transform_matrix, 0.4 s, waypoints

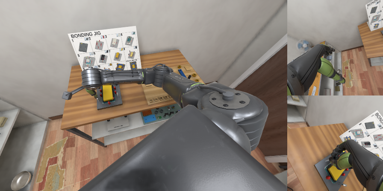R 506 -15 100, 0 1 -100, 99 14 0, 10, tips 15 34 124, 23 59 125, 6 59 126, -10 43 56, -22 42 51. L 402 371 477, 0 0 -100, -100 0 0, 96, tips 15 12 123, 21 -106 124, 4 -106 125, -13 -107 122, -28 -104 102. Base. Head -37 56. Camera 80 -40 581, 45 -33 -83, -60 -80 0
right matrix: -0.138 0.990 0.002 0.506 0.990 0.138 0.006 -0.015 0.006 0.003 -1.000 0.100; gripper: 0.010; thumb: 0.015 0.034 0.124; index: 0.023 0.059 0.125; middle: 0.006 0.059 0.126; ring: -0.010 0.043 0.056; little: -0.022 0.042 0.051
left matrix: 0.000 -1.000 -0.003 0.402 -1.000 0.000 -0.001 0.371 0.001 0.003 -1.000 0.477; gripper: 0.096; thumb: 0.015 0.012 0.123; index: 0.021 -0.106 0.124; middle: 0.004 -0.106 0.125; ring: -0.013 -0.107 0.122; little: -0.028 -0.104 0.102
base: 0.000 0.000 0.000
head: -0.638 0.981

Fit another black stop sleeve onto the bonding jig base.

right matrix: -0.138 0.990 0.002 0.506 0.990 0.138 0.006 -0.015 0.006 0.003 -1.000 0.095; gripper: 0.000; thumb: 0.015 0.048 0.120; index: 0.022 0.052 0.123; middle: 0.006 0.052 0.123; ring: -0.010 0.044 0.055; little: -0.021 0.041 0.051
left matrix: 0.000 -1.000 -0.003 0.402 -1.000 0.000 0.000 0.371 0.000 0.003 -1.000 0.477
